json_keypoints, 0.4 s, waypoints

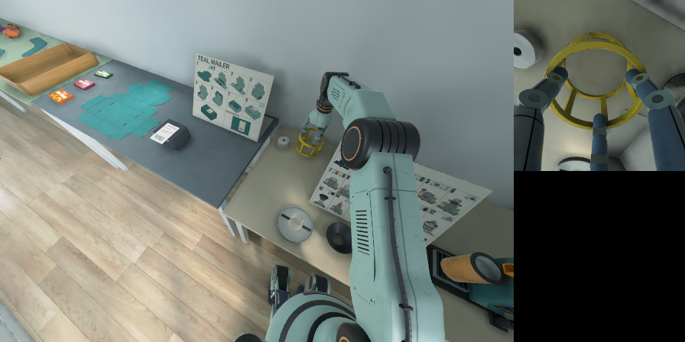R 652 97 874, 0 0 -100, -38 -93 0, 74, tips 0 -49 155, 37 21 156, -37 22 157. Base. Camera 43 226 1461, 52 12 -85, 23 -97 0
{"arm": {"points": [651.8, 97.5, 994.3, 669.2, 140.8, 874.2, 634.1, 53.9, 874.4], "thumb": [0.0, -49.2, 155.5], "index": [37.1, 20.9, 156.1], "middle": [-36.8, 21.9, 156.6]}, "base": [0.0, 0.0, 0.000]}

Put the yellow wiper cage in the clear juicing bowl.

{"arm": {"points": [640.8, 50.4, 1049.7, 672.4, 114.2, 929.6, 609.4, -13.6, 929.7], "thumb": [0.0, -76.4, 150.0], "index": [53.1, 39.0, 153.1], "middle": [-52.8, 39.2, 153.7]}, "base": [-0.1, -0.1, 0.000]}
